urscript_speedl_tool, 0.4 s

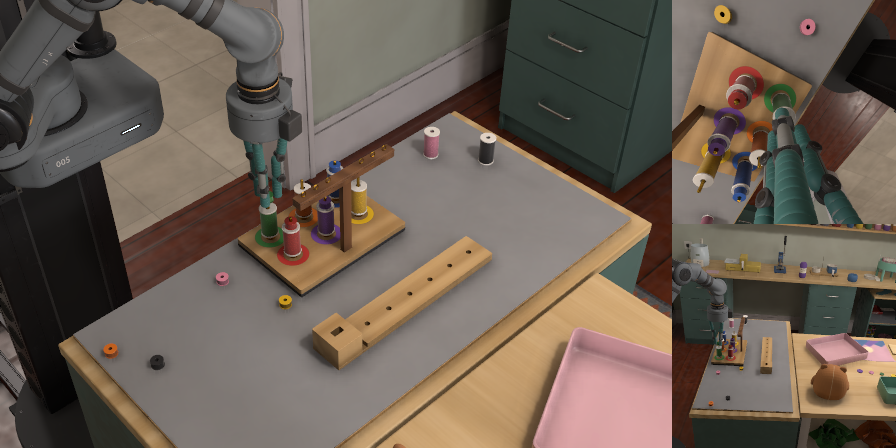R -134 1007 1193, -1 100 0, -93 -1 -38, 19. Camera 1136, -1 67 74, 100 2 0

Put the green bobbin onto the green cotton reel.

speedl(in_tool([0.001, 0.002, 0.040, 0.00, 0.00, 0.00]), a=5)
rq_move(224)
